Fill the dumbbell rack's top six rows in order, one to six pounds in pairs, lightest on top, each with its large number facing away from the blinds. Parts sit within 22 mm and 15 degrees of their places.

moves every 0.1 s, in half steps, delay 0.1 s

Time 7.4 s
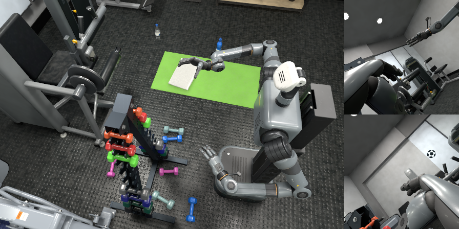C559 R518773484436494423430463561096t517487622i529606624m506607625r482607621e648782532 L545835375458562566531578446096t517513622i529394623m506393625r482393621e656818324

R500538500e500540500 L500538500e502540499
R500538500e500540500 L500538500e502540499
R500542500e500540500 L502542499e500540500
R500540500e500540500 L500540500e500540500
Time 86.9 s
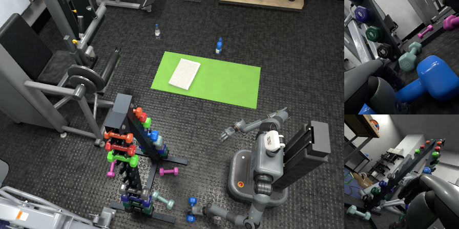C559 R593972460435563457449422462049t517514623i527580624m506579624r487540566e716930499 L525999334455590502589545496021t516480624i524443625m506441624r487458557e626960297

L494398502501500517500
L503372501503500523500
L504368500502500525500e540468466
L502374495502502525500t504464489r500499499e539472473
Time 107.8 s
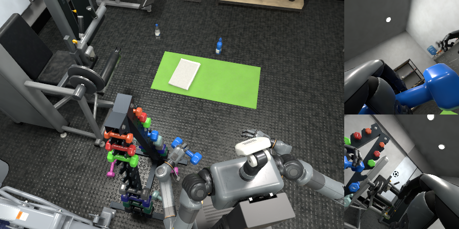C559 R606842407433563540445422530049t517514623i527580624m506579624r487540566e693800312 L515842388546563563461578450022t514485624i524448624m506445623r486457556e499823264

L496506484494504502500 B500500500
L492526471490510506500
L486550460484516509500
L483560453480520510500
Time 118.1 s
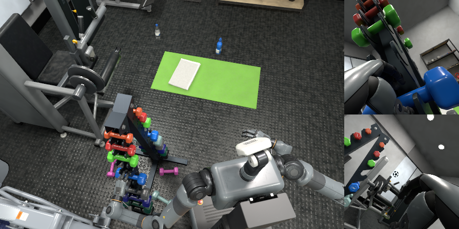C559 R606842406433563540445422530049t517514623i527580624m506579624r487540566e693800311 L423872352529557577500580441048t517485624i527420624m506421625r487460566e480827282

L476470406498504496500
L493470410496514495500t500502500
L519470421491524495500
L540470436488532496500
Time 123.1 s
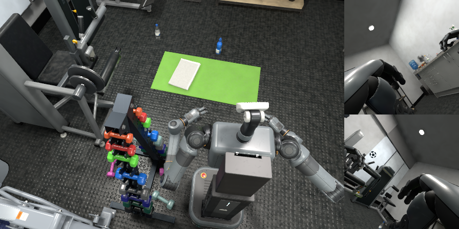C559 R637842436452563561459422548049t517514623i527580624m506579624r487540566e684800316 L546843451565563543446578468050t517486624i527420624m506420625r487460566e491825341

R498496494 L496498491 B502500502
L495498493 B499500512
B499500520
B500500527
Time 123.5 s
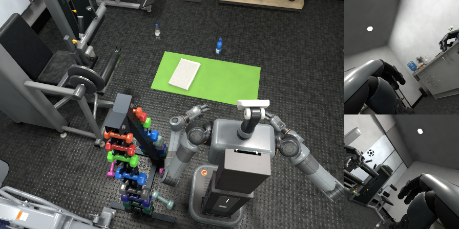C559 R636842437451563561458422547049t517514623i527580624m506579624r487540566e685800320 L545842451565562544447578468050t517486624i527420624m506420625r487460566e491825339

R499502503 B501500535
B500500543
B500500550
L499500498 B500500556
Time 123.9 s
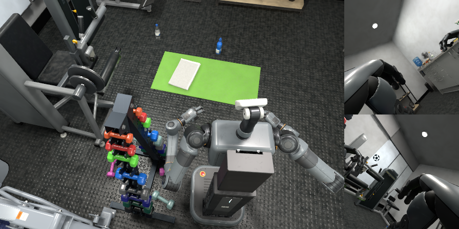C559 R627842444445563555453422542049t517514623i527580624m506579624r487540566e689800333 L534842447559562551450578462050t517486624i527420624m506420625r487460566e494825329

R498500501 B500500562
L498500501 B500500568
B500500572
B500500576
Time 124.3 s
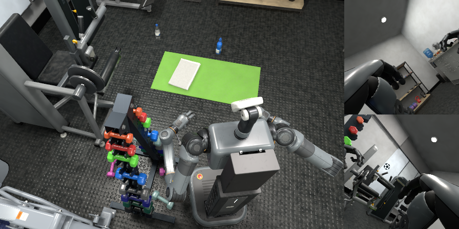C559 R612842451437563545447422534049t517514623i527580624m506579624r487540566e692800350 L520842439550562560457578454050t517486624i527420624m506420625r487460566e499825317

B500500580
B500500583
B500500585
B500499586
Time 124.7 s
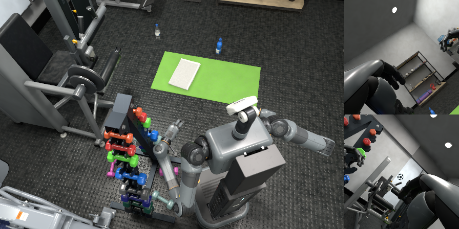C559 R590842456428563529441422521049t517514623i527580624m506579624r487540566e690800376 L503842424535562570469578446050t517486624i527420624m506420625r487460566e511825300

L499500498 B500499585
B500499584
B500499582
B500499580
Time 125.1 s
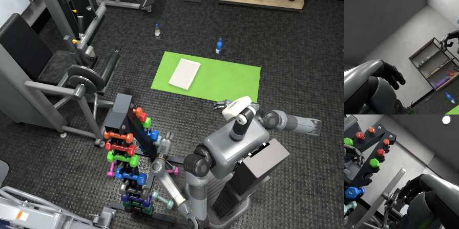C559 R565842456423563510437422505049t517514623i527580624m506579624r487540566e682800404 L489842403517562576484578440050t517486624i527420624m506420625r487460566e527825285

B501499576
B501499571
L501500502 B500499567
B500499562
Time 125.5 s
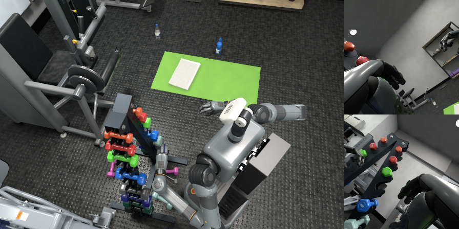C559 R542842451422563493438422491049t517514623i527580624m506579624r487540566e669800427 L481842382499562578498578438050t517486624i527420624m506420625r487460566e545825276

B500499554
B500499548
B500499540
B501499533
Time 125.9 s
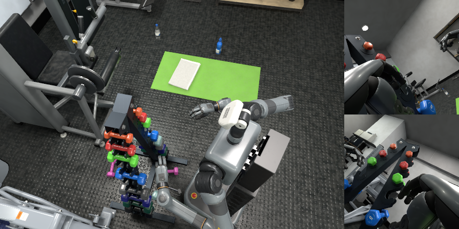C559 R526842443425563478441422480049t517514623i527580624m506579624r487540566e654800443 L478842363484562577509578438050t517486624i527420624m506420625r487460566e562825271

L501500502 B501499526
R501500502 B501499518
R503500501 B500499509
B502499507
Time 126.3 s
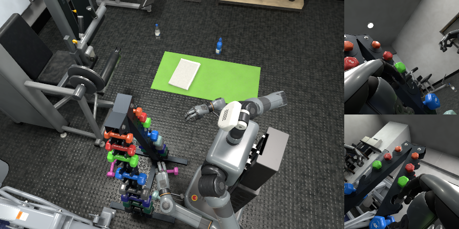C559 R520842439427563473442422476049t517514623i527580624m506579624r487540566e648800448 L478842357479562575514578439050t517486624i527420624m506420625r487460566e567825270

B507499517
R498500501 B514500537
B520500557
R494500500 L496502500 B523501567
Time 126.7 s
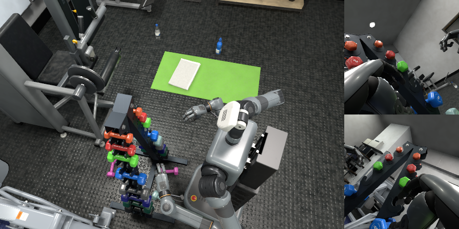C559 R513842437428562469444422472049t517514623i527580624m506579624r487540566e637800455 L475842353474562574517578440050t517486624i527420624m506420625r487460566e569825272

B522501568
L501500497 B519501561
B513501543
B507500522
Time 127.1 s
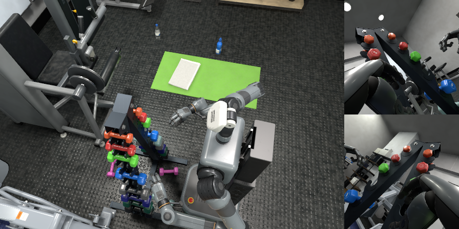C559 R491842429435563457449422463049t517514623i527580624m506579624r487540566e613800467 L469843339463562569527578444050t517486624i527420624m506420625r487460566e576825275

L503498501
R505500502 L502498504
R503500501
hold
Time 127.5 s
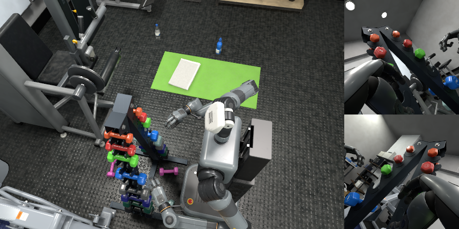C559 R489842427436563456450422462049t517514623i527580624m506579624r487540566e611800468 L469842337461562568528578444050t517486624i527420624m506420625r487460566e576825275

hold
hold
hold
hold
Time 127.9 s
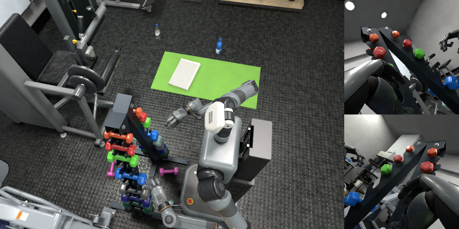C559 R489842427436563456450422462049t517514623i527580624m506579624r487540566e611800467 L469842337461562568528578444050t517486624i527420624m506420625r487460566e576825275

Rt500498501i500503501m500502501r500500501
Rt500490501i501509501m500508501r500499512
Rt500481500i502518500m500517501r500508536
Rt500478498i502519499m500522500r497542552
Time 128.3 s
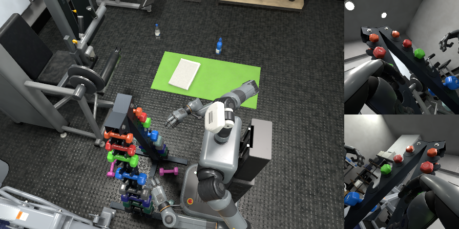C559 R489842427436563456450422462061t517508624i527586626m506584625r487539574e612800467 L469842337461562568528578444050t517486624i527420624m506420625r487460566e576825275

Rt500483497i502517498m500519499r496559541
Rt500491498r496552517
Rr498526502
Rr499514498
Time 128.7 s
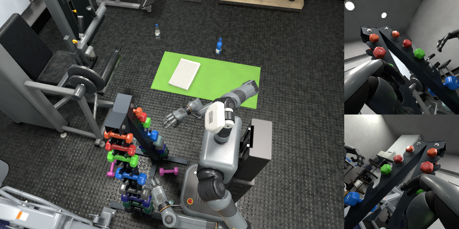C559 R489842427436563456450422462096t517488622i529606623m506606625r483597623e612800467 L469842337461562568528578444050t517486624i527420624m506420625r487460566e576825275

Rm500501500
R499498503t500502501i499493502m500498500r500501499
R495488513496496502500t500507502i499488502m500492500r501493499
R486476530492490506500t500511502i499485501m500488500r501489500
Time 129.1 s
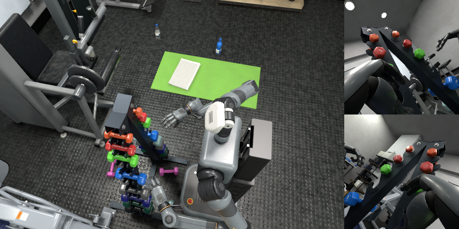C559 R489841428436562455451422462096t517489623i528600625m506604625r482602621e611800468 L469842337461562568528578444050t517486624i527420624m506420625r487460566e576825275

R480460550486484508500t500511501i499489500m500488500r501489500
R474448563483480511500t500512500i499491499m500488500r501488500
R470442569481478512500t500510500i499490500m500488500r501489500
R467440572479478513500t500511500i499489500m500488500r501489500
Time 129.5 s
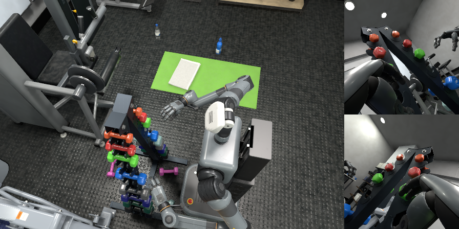C559 R484830440439551439462414466066t517504624i527585625m506588625r484587621e601797477 L469842337461562568528578444050t517486624i527420624m506420625r487460566e576825275

R465440573479478513500t500511500i500495500m500489500r501490500
R464440569479478513500t500509500i500496500m500495500r500495500
R457450553479476513500t500499500m500499500r500497500
R448466530479476513500t500508499i499492499m500497499
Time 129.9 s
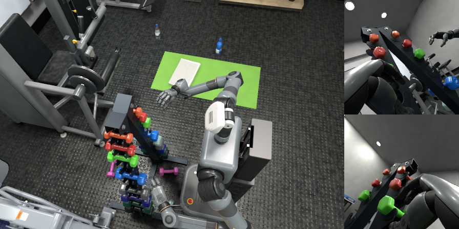C559 R476817454447535422476406474048t517514624i526578625m506579625r485579621e586799484 L469842337461562568528578444050t517486624i527420624m506420625r487460566e576825275

R436478507478476514500t500502500i500499500m500498500
R428490489478478514500t500507499i500496500m500497500
R424496480479478513500t500499500i500503500m500500501
R423496476481476512500
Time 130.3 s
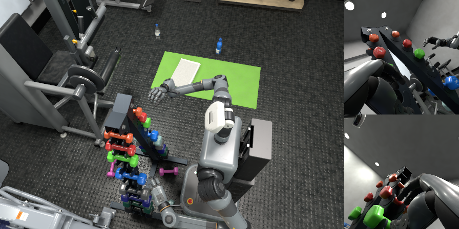C559 R464814454458518411488402486040t517518623i526574625m506576624r485578621e570808485 L469842337461562568528578444050t517486624i527420624m506420625r487460566e576825275

R427494476481478512500m500501500
R433494480483480511500
R447496483487484510500
R462496488490490508500
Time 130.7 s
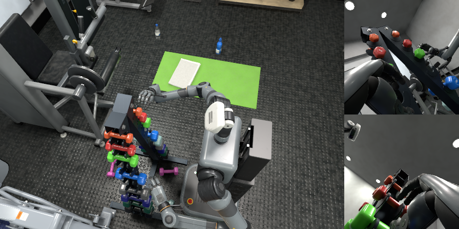C559 R449812448474501403499400499044t517517624i526577624m506577625r485578621e540818477 L469842337461562568528578444050t517486624i527420624m506420625r487460566e576825275

R480498493495496504500
hold
hold
hold
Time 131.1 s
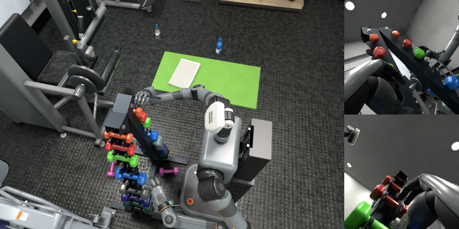C559 R446812447476498403501400502044t517517624i526577624m506577625r485578621e536819475 L469842337461562568528578444050t517486624i527420624m506420625r487460566e576825275

hold
R494510481
R487520458499500498500
R482526440
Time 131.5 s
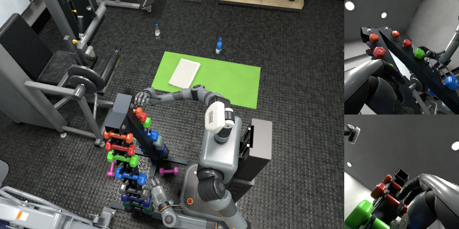C559 R445814443476498403500400502044t517517624i526577624m506577625r485578621e535820474 L469842337461562568528578444050t517486624i527420624m506420625r487460566e576825275

R480524432
R483514438
R487506447
R490500456
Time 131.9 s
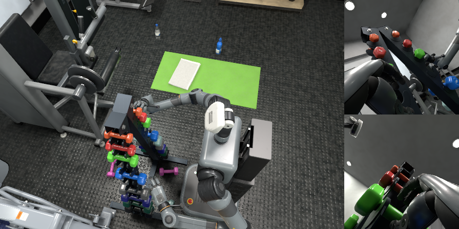C559 R441817430476498403500400502044t517517624i526577624m506577625r485578621e533824470 L469842337461562568528578444050t517486624i527420624m506420625r487460566e576825275

R492500466
R494500481
hold
hold
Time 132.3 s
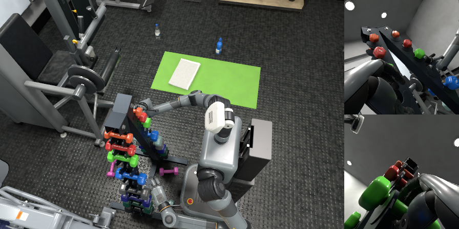C559 R440817426476498403500400502044t517517624i526577624m506577625r485578621e532824468 L469842337461562568528578444050t517486624i527420624m506420625r487460566e576825275

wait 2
Rt500503500i500498500m500497500r500497500
Rt500505500i500496500m500495500r500495500
Rt500505500i500495500m500495500r500494500
Rt500504500i500496500m500495500r501494500
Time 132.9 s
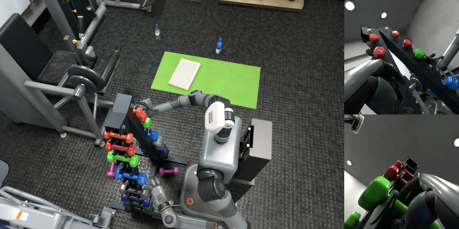C559 R440817426476498403500400502036t517521624i526574624m506573625r485573621e532824468 L469842337461562568528578444050t517486624i527420624m506420625r487460566e576825275

Rt500504500i500496500m500495500r501494500
Rt500504500i500496500m500495500r501494500
Rt500504500i500496500m500495500r501494500
Rt500504500i500496500m500495500r500499500
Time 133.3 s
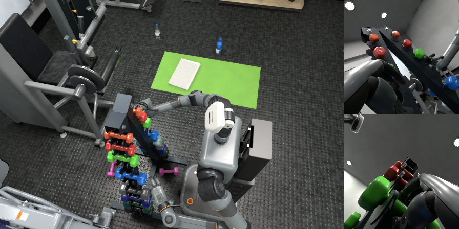C559 R440817426476498403500400502028t517524624i526569624m506568625r486568622e532824468 L469842337461562568528578444050t517486624i527420624m506420625r487460566e576825275

Rt500499500i500496500m500500499
Rt500499500i500496501m500501500r500500499
Rt500506499i500498500m500497499r500498499
Rt501518495i499492497m500493498r500497499
Rt503528491i499486495m500490497r500496499
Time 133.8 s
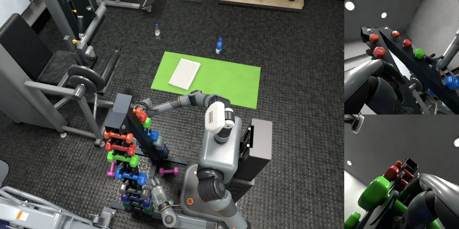C559 R440817426476498403500400502024t517526624i525566625m506567625r486567621e532824468 L469842337461562568528578444050t517486624i527420624m506420625r487460566e576825275

Rt503529489i499485494m500490496r500495499
Ri499484495m500489497
hold
Rr500495498
Rm500490496
hold
R501498502
R502486504
R501474508
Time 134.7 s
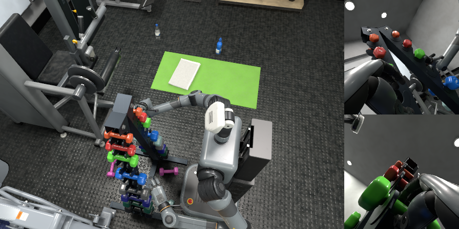C559 R440817425476498403500400502022t516527623i525565624m506565625r486566621e533824469 L469842337461562568528578444050t517486624i527420624m506420625r487460566e576825275

R504464520t504530489i499487495r500497500
R508458529i499491496m500495498r500499500
R514462544
R518466564t504535488i499491496m500495498r500498500
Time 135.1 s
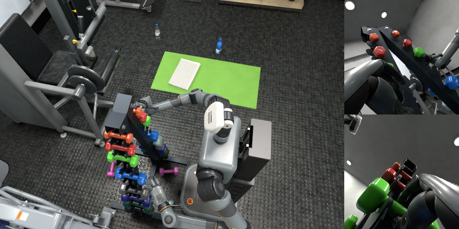C559 R440813427476499403499400501022t516522624i525560623m506561623r486563620e533823471 L468843337461562568529578444050t517486624i527420624m506420625r487460566e576825275

R523470586 L504498505
R520468585498500501500i499490497
R505448574495504493500i499491497r500498499
R491432562491508484500r500497499
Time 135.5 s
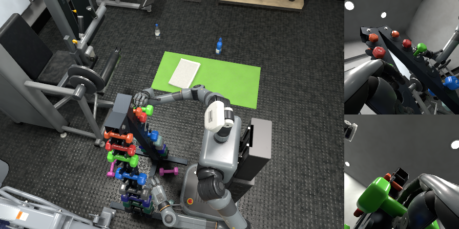C559 R444807446475498403499400503022t516522624i525560623m506561623r486562620e537817477 L468842338461563568528578444050t517486624i527420624m506420625r487460566e576825275

R476424547487510479500
R465424536483514475500
R460422530482516473500 L503500497
R461424527484516472500
